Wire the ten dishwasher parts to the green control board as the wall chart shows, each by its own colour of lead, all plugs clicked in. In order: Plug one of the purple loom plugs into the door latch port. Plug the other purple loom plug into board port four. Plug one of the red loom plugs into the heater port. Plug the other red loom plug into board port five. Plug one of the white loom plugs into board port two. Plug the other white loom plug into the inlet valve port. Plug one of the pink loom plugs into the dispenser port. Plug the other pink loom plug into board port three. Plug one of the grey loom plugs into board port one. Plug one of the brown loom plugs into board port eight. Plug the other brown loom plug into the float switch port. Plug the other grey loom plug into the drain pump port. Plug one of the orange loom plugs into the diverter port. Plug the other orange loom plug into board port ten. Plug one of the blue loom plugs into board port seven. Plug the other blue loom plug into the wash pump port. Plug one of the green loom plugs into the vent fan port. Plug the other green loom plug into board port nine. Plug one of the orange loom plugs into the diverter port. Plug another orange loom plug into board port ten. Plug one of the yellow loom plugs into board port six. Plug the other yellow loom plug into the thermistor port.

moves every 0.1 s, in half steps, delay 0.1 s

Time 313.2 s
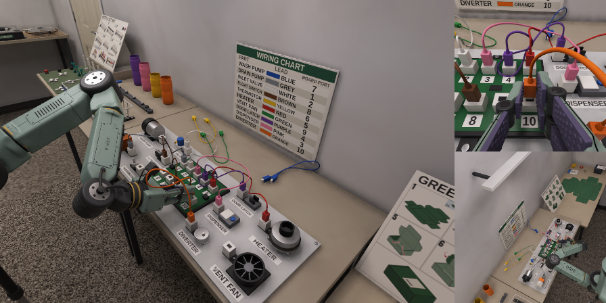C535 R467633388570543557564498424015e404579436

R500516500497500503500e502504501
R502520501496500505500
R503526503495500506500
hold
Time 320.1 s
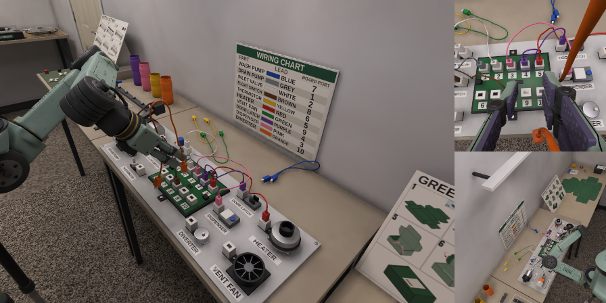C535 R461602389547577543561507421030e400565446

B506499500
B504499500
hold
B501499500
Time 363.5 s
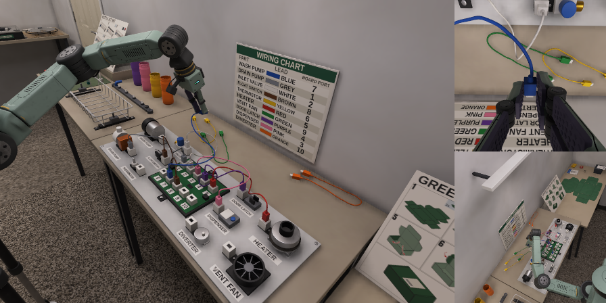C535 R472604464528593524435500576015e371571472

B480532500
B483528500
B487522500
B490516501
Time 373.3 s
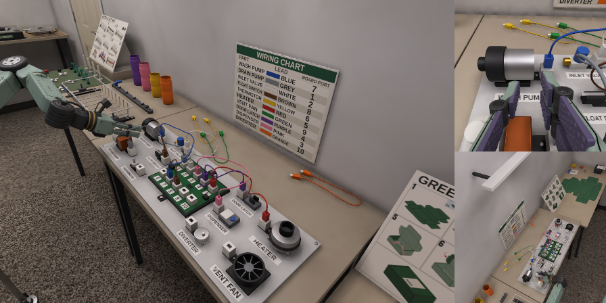C535 R409630468568551553563497423026e303588496

R502468501501498514504
R504436501500494530500
R504418498500494537500e538432475
R506424500500494537500e546464481
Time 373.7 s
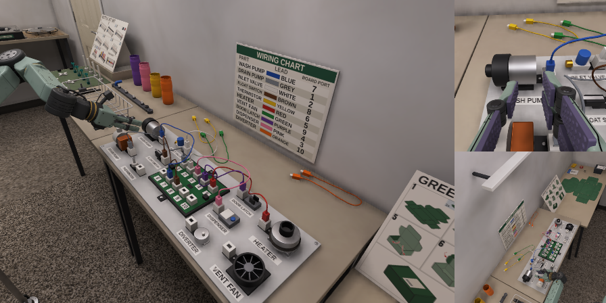C535 R410620468557561555565508424030e307578493

R511426509500496537500e547470480
R514434515499496534500
R511456512499498523500
hold
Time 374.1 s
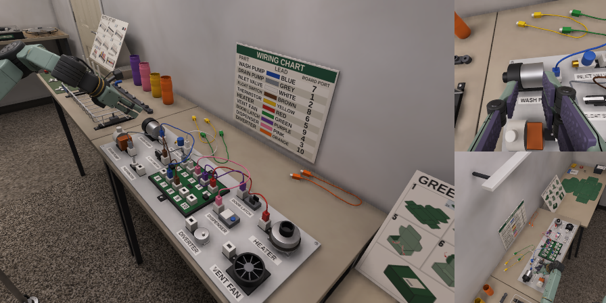C535 R412608470541572556563521426030e314574490

R500500503
hold
hold
hold
R500502500
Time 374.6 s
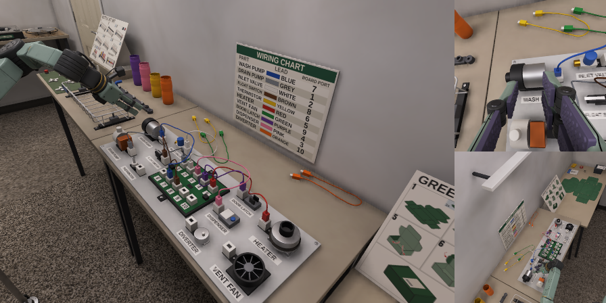C535 R412607470540573555563522426030e315572489

R500504500
hold
hold
hold
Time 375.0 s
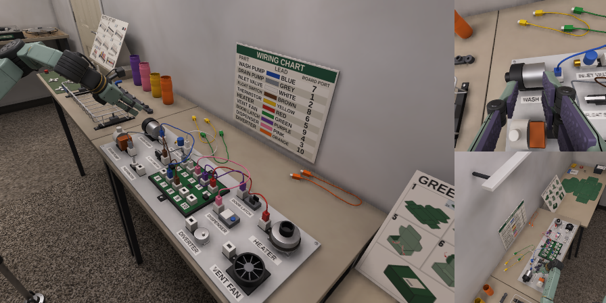C535 R412607470540573555563522426030e315572489

B502498500
B509492500
B518483500
B527474500
B534467500
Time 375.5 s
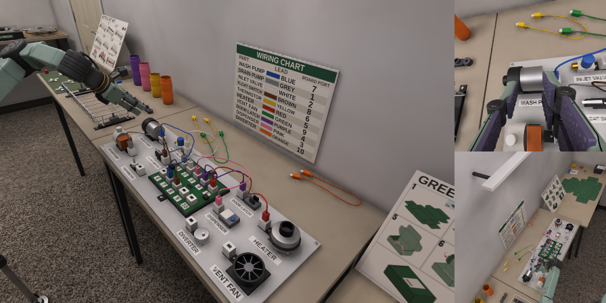C535 R418607470540573555563522425030e323572489

B540463499
B542462499
B542461500
B537465500
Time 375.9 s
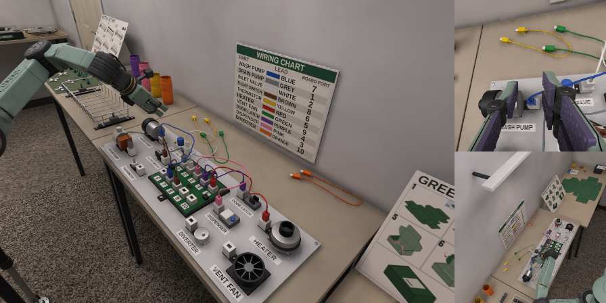C535 R441608469540573555563522425030e346572488

B532469500
B524477499
B516485500
hold
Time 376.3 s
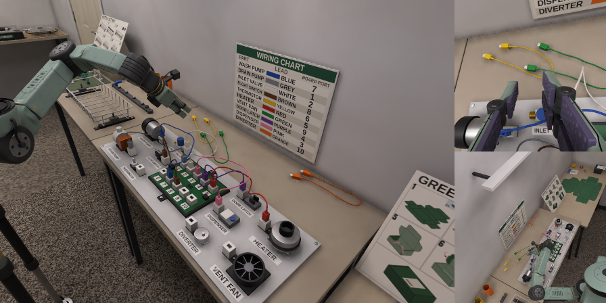C535 R457608468540573555563522425030e360572488

hold
hold
hold
hold
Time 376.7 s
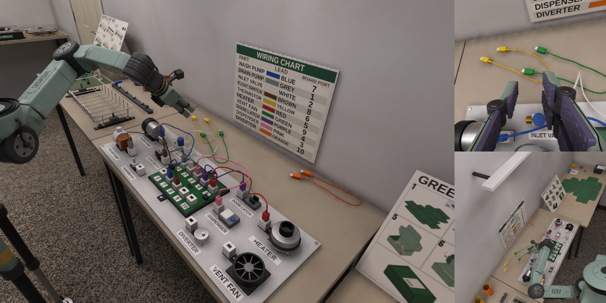C535 R458607468540573555563522425030e362572488

R500500500
hold
hold
R502498504500500503500
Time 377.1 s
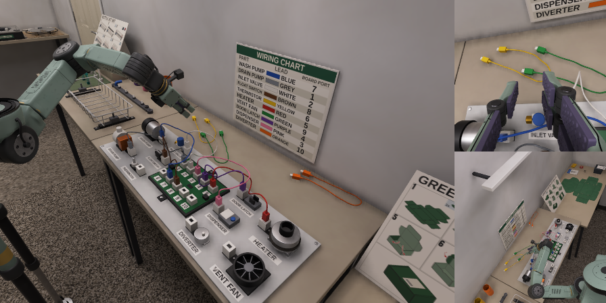C535 R459607468540573555563522425030e362572488

R516492524498498514500
R531486546497498527500
R541490560495498536500
R541498563495498536500
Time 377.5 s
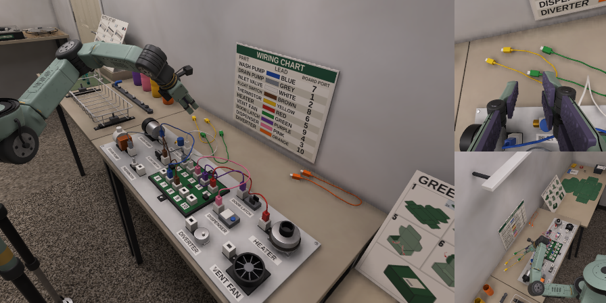C535 R464605476527580554560530426030e368570485

R538514560494498534500
R534530552494500534500
R527550539492500536500
R520564526492500536500
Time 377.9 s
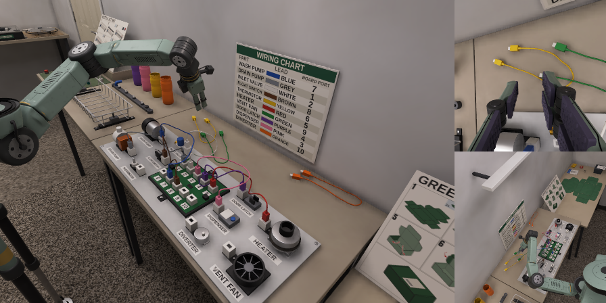C535 R470609486508586550553539424030e378570481

R512574516491500535500
R511574512489500533500
R511582512491500529500
R511584509492506527500e547538480
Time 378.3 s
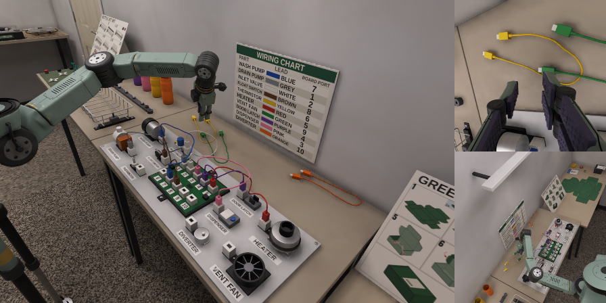C535 R473626490484589542541545421030e394580476

R505556507488538532500e527512484
R503522503481572539500
R500498500479592542500
R500498500477598544500
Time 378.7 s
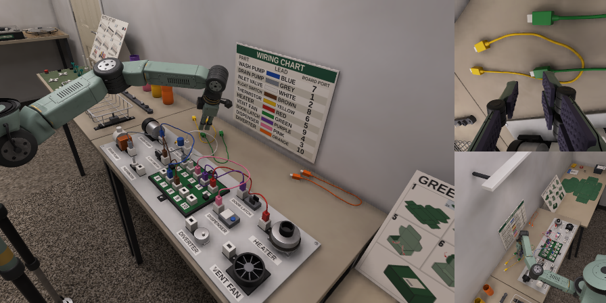C535 R474633491477588541493540409030e398581473

R500500500477596544500
R500500500476596545500
R501500498476596545500
R500500500477590541500
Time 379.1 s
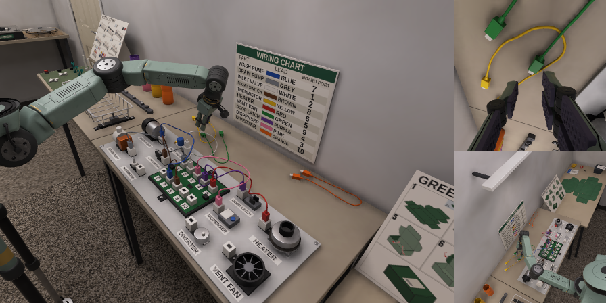C535 R474634491477588541434517427030e398581473

R500500500486558525500
hold
hold
hold
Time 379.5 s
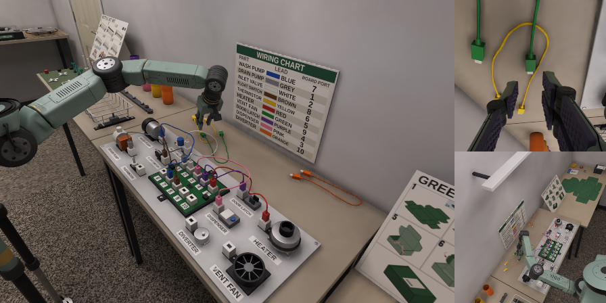C535 R474634491478588541412500453030e397580473

hold
hold
R500498500
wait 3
R499534502499504502493
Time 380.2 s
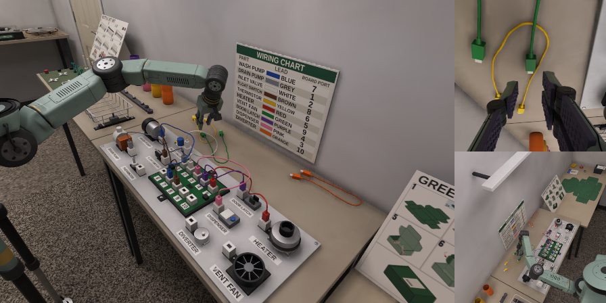C535 R474633491478588541412500453030e397580473

R499566502500506503500
R500570503
R502544501
R500522500
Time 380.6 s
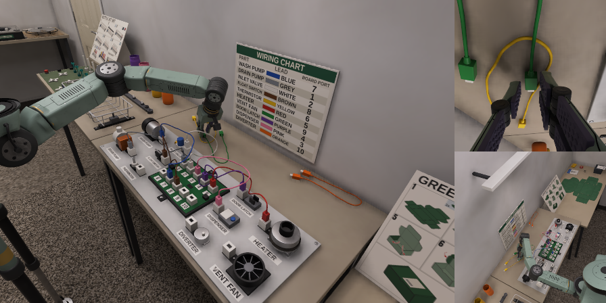C535 R474645491478588542411499455023e398585475

hold
hold
R500506500498500499477
hold
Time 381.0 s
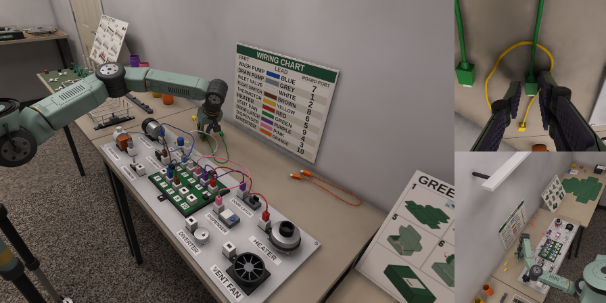C535 R474645491478588542411499455023e398586475

hold
hold
hold
hold
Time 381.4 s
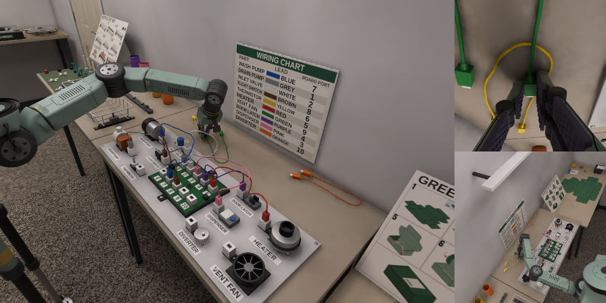C535 R474645491478588541411499455015e397586475

R499498502498500499500
R500464503490500494500
R499432504480500490500
R497438503481500491500
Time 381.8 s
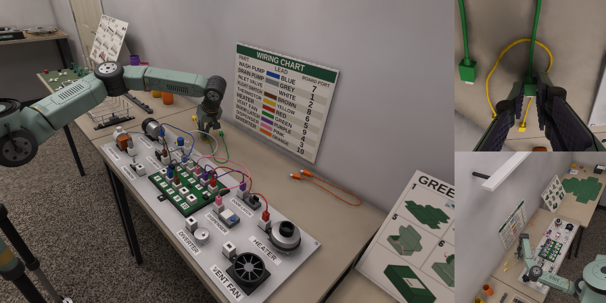C535 R474639491482592535410500455015e395583476

R499474502
hold
hold
R498500499
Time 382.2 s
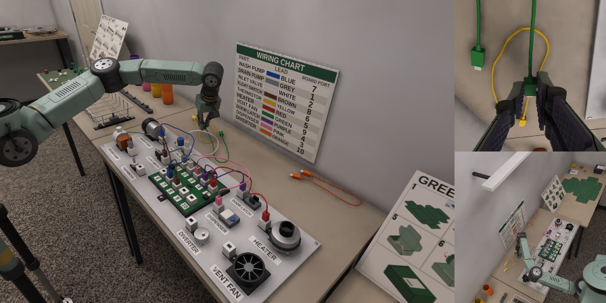C535 R474636492483593532410499456015e394582477

R498500499503492497500
R500500500508458485500
R500500500512422474500
R500500500516404469500
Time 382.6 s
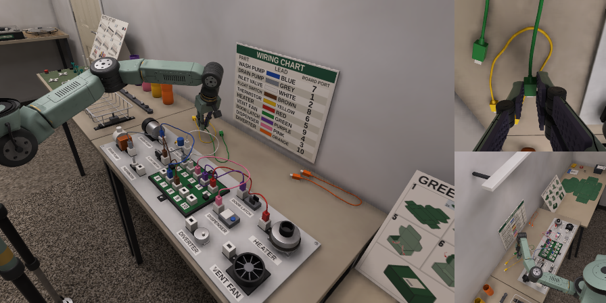C535 R474636492483593532421507439015e393582477

R500500500518402468500
R500500500518400468500
R500500500516402466500
R500500500516402466500e500506503
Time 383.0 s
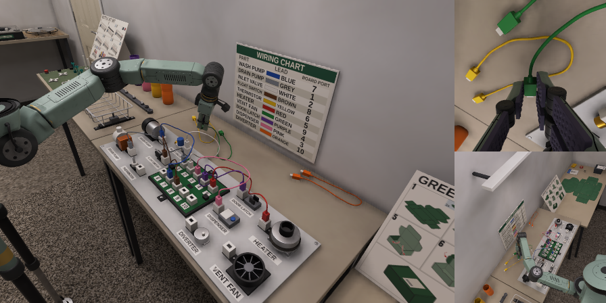C535 R474636491483593531492530405015e394581476

R501490498516412466500
R508456491516440466500
R516420485516474466500
R518402479516494466500
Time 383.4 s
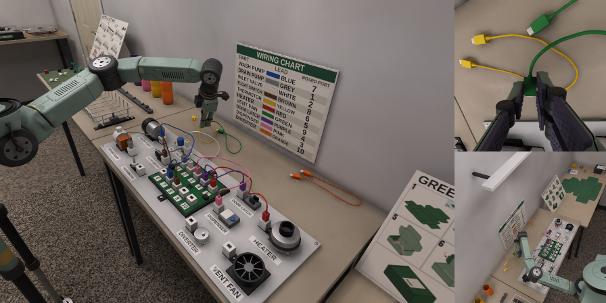C535 R475627490491593536539536416015e391577477

R520400480513496467500
R520402480513496467500
R520400480513498467500e476472500
R520402480513498467500e482484503
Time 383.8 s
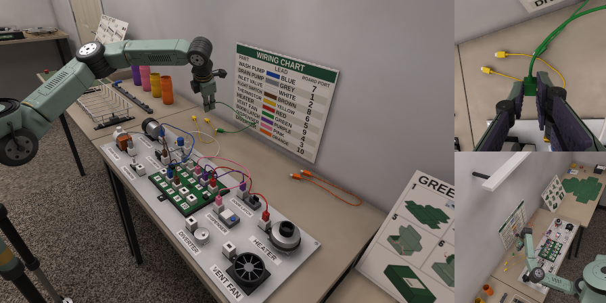C535 R479610486509589544549535420015e386569476

R520402480512498465500e486496507
R521402482510498464500e489494504
R519402482510498464500e487492502
R517402483510498464500e493498502
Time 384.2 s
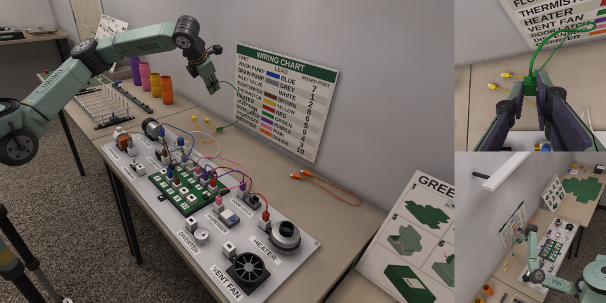C535 R483589482530581551558528423015e383567477

R516404485509500465500e494496500
R516404488508500464500e497502503
R513400488508500464500e499502502
R512404486508502464500e496496502
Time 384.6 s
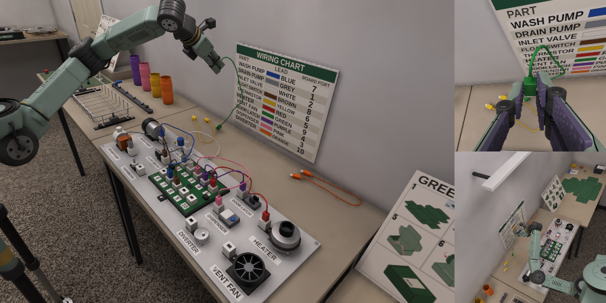C535 R486566479550566556564515425015e382566477

R513404488506502463500e502502501
R513404488505502464500e508506499
R514414491505502467500e505502497
R507446495504502480500
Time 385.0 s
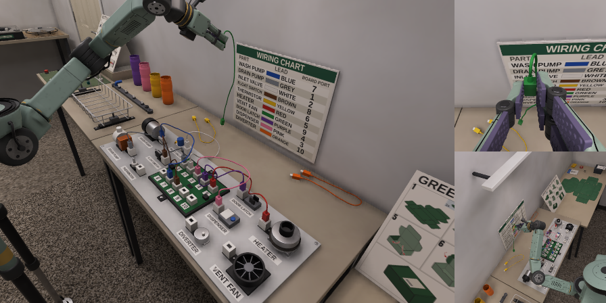C535 R489549476564551557565503424015e382567477

hold
hold
R502502501
hold
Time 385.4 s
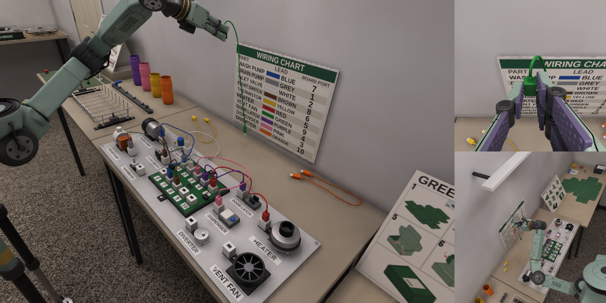C535 R489544476567546558565501424015e382566477

hold
hold
hold
hold
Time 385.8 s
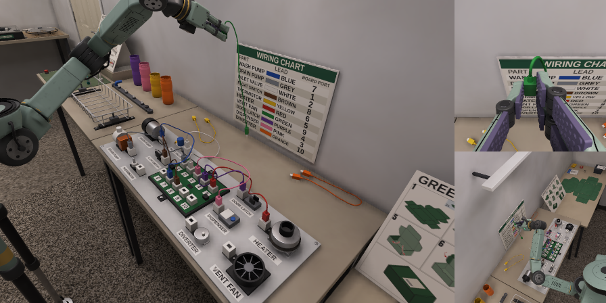C535 R489544476567546558565501424015e382566477

hold
hold
hold
hold
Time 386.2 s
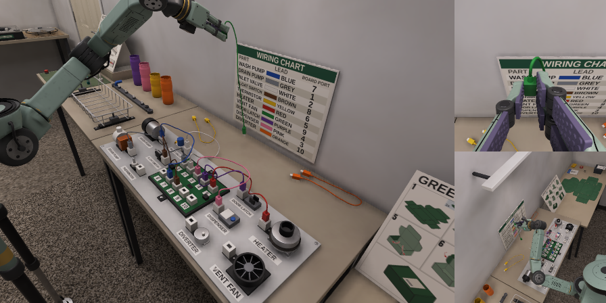C535 R489544476567546558565501424015e382566477

hold
hold
hold
hold
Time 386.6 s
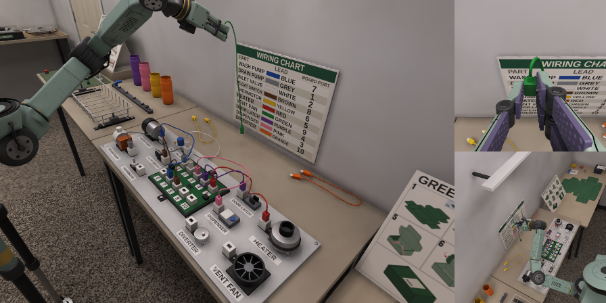C535 R489544476567546558565501424015e382566477

hold
hold
hold
R533500481497500500500e547514480
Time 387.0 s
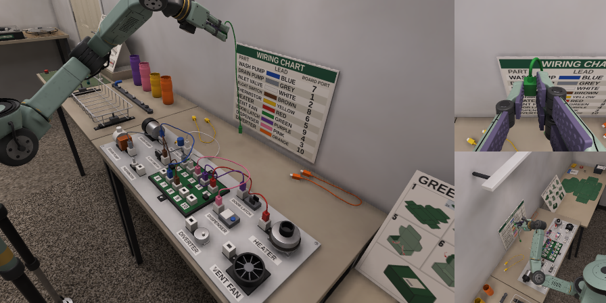C535 R489544476567546558565501424015e382566477

R566500462496500502500e577508455
R587502449496500505500e587496435
R583498451499498504500
R580498451497500503500
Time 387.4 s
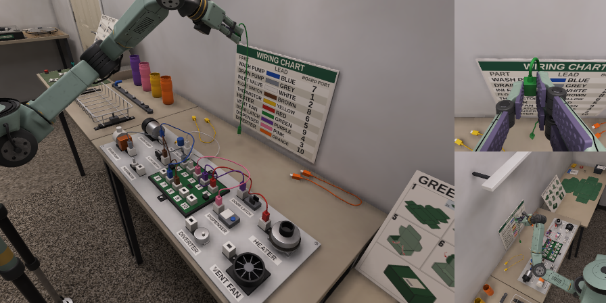C535 R504544468565550557565500424015e397566465

R580498451497500503500
R586500451496500505500
R576498453497500503500
R549500469
